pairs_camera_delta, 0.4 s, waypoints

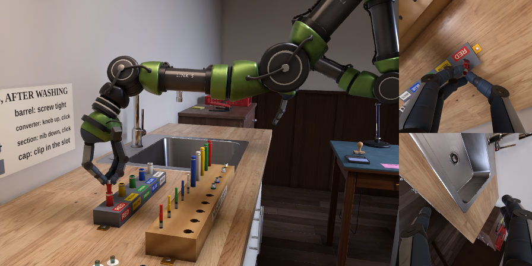R 256 -104 1359, -58 58 57, -53 -80 28, 126, tips 0 -75 146, 12 74 147, -12 74 147. L -213 102 794, 5 98 21, -83 15 -54, 0, tips 0 8 145, 12 -11 147, -12 -2 145. Base. Camera 365, 2 -98 -20

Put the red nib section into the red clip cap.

R: position x=+0 y=+0 z=+0 index index_x=+0 index_y=+0 index_z=+0 middle middle_x=+0 middle_y=+0 middle_z=+0 | L: position x=-1 y=+20 z=+4 thumb thumb_x=+0 thumb_y=-7 thumb_z=-3 index index_x=+0 index_y=+9 index_z=-4 middle middle_x=+0 middle_y=+1 middle_z=+0 | base forward=+0 left=+0 turn_left=+0.0
